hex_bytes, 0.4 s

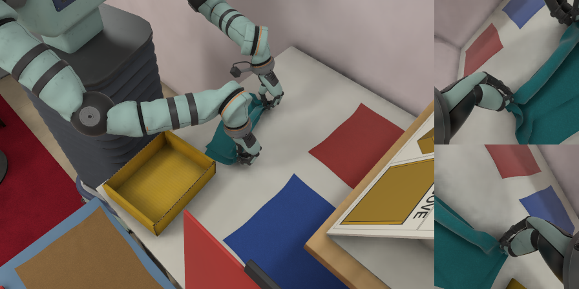R 52 754 508, -32 93 20, 79 37 -49, 0, tips 12 38 103, 17 47 105, 1 45 104. L 131 753 685, -18 98 11, -83 -21 51, 0, tips 15 -41 102, 18 -49 105, 3 -41 102. Base. Camera 780, -1 81 58, 100 1 0

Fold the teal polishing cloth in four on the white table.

80680D7F2800800800FFF7BB62A91E81293C8B27F58A785E7FD8027FC800800800FFF7B89DE91B8156BA8BD7F4759851800800800
